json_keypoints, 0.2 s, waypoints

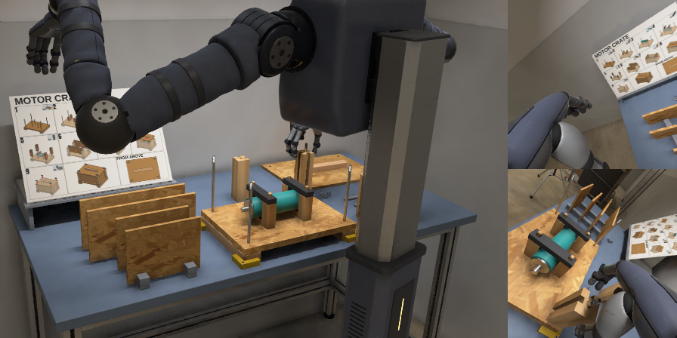R 372 -281 190, 2 0 -100, 24 97 0, 62, tips 15 8 124, 24 86 125, 7 85 125, -10 40 66, -21 39 60. L 428 445 495, 0 0 -100, -100 0 0, 96, tips 15 12 123, 21 -106 124, 4 -106 125, -13 -107 122, -28 -104 102. Base. Camera -689 988 737, 66 -66 -35, -69 -72 4
{"right": {"points": [369.1, -280.9, 310.1, 361.8, -321.0, 190.0, 381.3, -241.1, 190.3], "thumb": [14.7, 8.3, 124.0], "index": [23.9, 85.7, 125.0], "middle": [6.6, 85.4, 125.1], "ring": [-10.1, 39.9, 66.0], "little": [-21.1, 38.6, 59.6]}, "left": {"points": [427.7, 445.4, 614.7, 369.6, 445.4, 494.7, 485.6, 445.4, 494.6], "thumb": [15.0, 12.0, 123.1], "index": [21.1, -105.6, 124.2], "middle": [4.0, -106.2, 125.3], "ring": [-12.6, -106.9, 121.5], "little": [-28.2, -104.4, 102.2]}, "base": [0.0, 0.0, 0.000]}

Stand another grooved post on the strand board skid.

{"right": {"points": [369.4, -280.9, 344.0, 361.9, -321.1, 223.9, 381.4, -241.0, 224.2], "thumb": [14.7, 8.5, 124.0], "index": [23.9, 85.9, 125.0], "middle": [6.5, 85.8, 124.8], "ring": [-10.3, 40.6, 65.2], "little": [-21.6, 38.9, 59.5]}, "left": {"points": [427.3, 445.9, 614.6, 369.3, 445.7, 494.7, 485.3, 445.7, 494.6]}, "base": [0.1, 0.0, 0.000]}
